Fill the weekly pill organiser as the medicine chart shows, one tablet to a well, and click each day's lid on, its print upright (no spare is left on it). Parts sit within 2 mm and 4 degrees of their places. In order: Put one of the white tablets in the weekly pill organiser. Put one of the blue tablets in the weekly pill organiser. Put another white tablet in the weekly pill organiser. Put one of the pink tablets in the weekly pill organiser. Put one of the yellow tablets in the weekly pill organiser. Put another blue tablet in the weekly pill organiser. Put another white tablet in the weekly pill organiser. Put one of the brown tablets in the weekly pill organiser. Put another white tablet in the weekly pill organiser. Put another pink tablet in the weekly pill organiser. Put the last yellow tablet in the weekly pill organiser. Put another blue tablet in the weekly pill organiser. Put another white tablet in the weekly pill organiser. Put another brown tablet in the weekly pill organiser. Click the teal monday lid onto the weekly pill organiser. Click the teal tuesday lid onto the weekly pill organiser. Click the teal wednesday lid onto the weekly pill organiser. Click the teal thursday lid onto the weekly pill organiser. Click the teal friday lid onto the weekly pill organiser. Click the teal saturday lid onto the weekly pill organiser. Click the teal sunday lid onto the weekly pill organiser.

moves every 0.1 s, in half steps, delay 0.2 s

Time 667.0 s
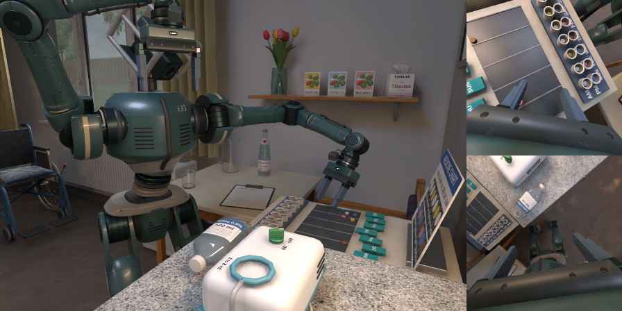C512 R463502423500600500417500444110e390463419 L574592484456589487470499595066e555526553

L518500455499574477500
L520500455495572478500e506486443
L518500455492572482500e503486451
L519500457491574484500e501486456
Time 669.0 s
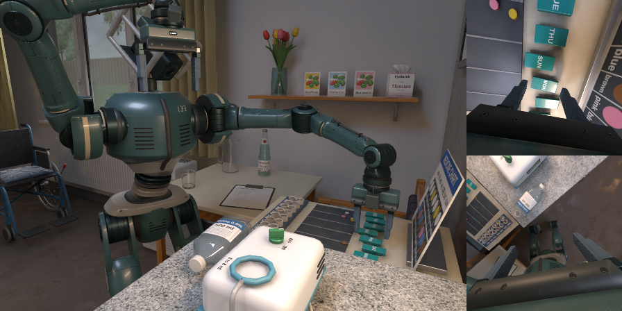C512 R463502423500600500417500444110e390463419 L592597440501600499581498441066e557526507

L500498500500500500500
hold
hold
hold
L500516500e498502496
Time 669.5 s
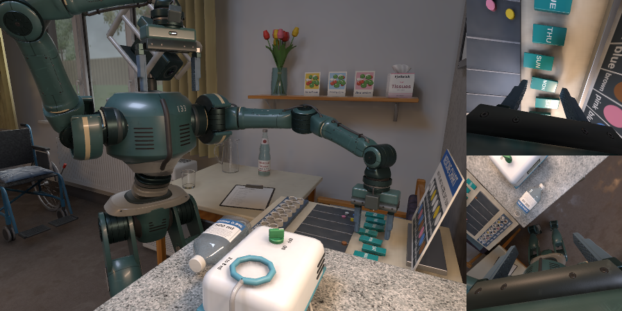C512 R463502423500600500417500444110e390463419 L592597440501600498580498440066e557527506

L500530500501500502500e497508488
L498528501
L500514500
hold
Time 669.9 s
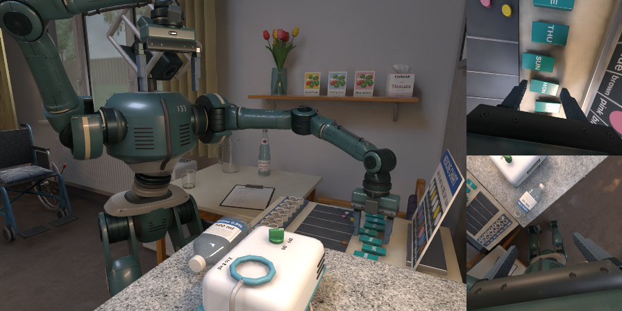C512 R463502423500600500417500443110e390463419 L592601440500600499580499440066e557528505

L500502500
L500502500500500500478
L500500500
hold
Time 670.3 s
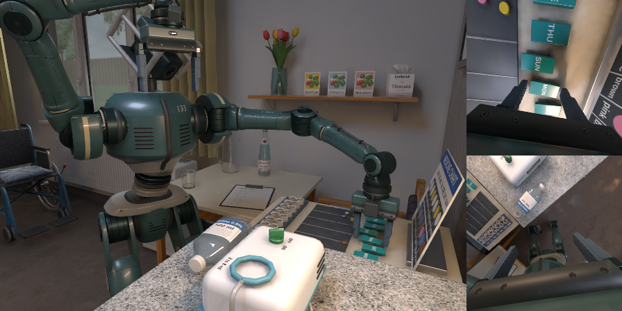C512 R463502423500600500417500443110e390463419 L592602440500600499580499440063e557528505

hold
L500496500
L499474503
L496452506
